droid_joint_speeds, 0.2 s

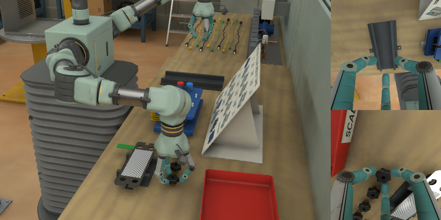R joints 111 62 -116 69 -111 104 -29, 512 -538 28, 0 0 -100, -100 0 0, 37, tips 0 -32 146, 18 10 146, -24 12 146. L joints 123 38 -97 90 -111 130 -60, 484 216 225, 0 0 -100, 39 -92 0, 44, tips 0 30 147, 26 -15 146, -26 -15 146. Torso joints 248. Base. Camera 684 -1395 692, -19 87 -46, 97 22 1

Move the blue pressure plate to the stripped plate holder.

[0.12, -0.03, -0.03, -0.04, -0.03, 0.14, -0.09, 0.70, 0.000, 0.012, 0.000, 0.032, 0.017, 0.000, -0.006, 0.005, 0.000, -0.24, -0.21, 0.33, 0.18, -0.08, -0.03, 1.65, 0.69, 0.000, 0.000, 0.000, 0.000, 0.000, 0.000, 0.000, 0.000, 0.000, 0.000, 0.000, 0.000, 0.00]
